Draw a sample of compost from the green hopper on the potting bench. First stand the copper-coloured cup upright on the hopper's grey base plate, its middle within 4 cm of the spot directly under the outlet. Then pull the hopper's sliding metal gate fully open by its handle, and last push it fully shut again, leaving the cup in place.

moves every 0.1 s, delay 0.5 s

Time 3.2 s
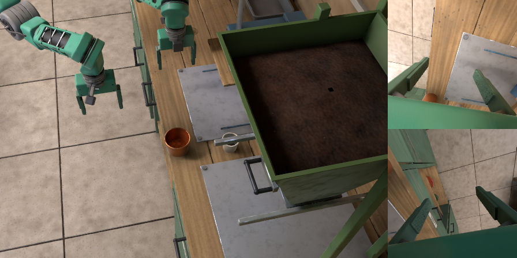C553 R435764462500600500403500477104e367728523 L492764512500600500597500523104e448731590

hold
B503500496
B510499485
B521497469
B531495454
B539494442
B545493433
B549492427
B550491425
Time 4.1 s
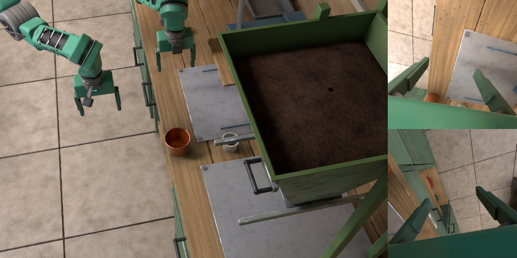C553 R433764459500600500402500480104e367728522 L491764508500600500598500520104e448731588

B549491427
B546492431
B540493440
B533495450
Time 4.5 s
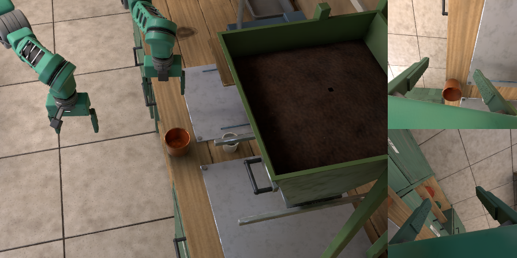C553 R416764438500600500400500497104e363728512 L481764476500600500600500503104e453731565

B524496464
B513498480
hold
hold
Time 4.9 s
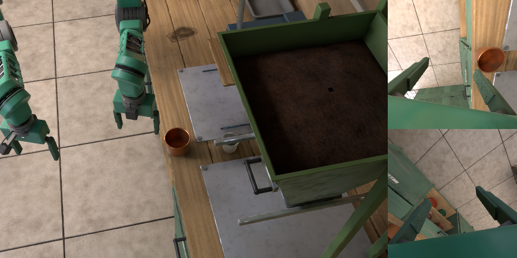C553 R391764417500600500402500518104e354728501 L463764440500600500598500482104e454731533

hold
hold
hold
L507501504500508492500
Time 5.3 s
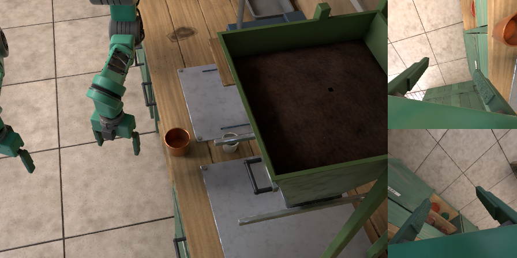C553 R378764409500600500404500527104e349728495 L452764426500600500596500473104e452731516

L514502508501517484500
L520502512503524477500e513497511
L523502513506528474500
L524503513509528472500
